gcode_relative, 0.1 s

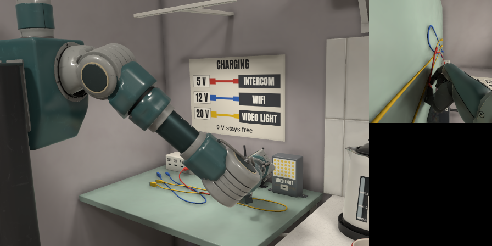R 579 -303 2, 71 2 -71, 4 100 7, 1, tips 17 34 106, 19 58 108, 7 43 71, -10 40 62, -22 39 56. Base. Camera -595 -589 455, 92 36 -17, 35 -93 -5

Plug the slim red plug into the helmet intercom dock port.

G91 G1 X0.0 Y0.0 Z0.0 A0.0 B0.0 C0.0 S0.0
M100 (middle) 0.0 0.1 -2.4
M100 (ring) 0.1 -0.1 -2.2
M100 (little) 0.1 0.3 -1.0
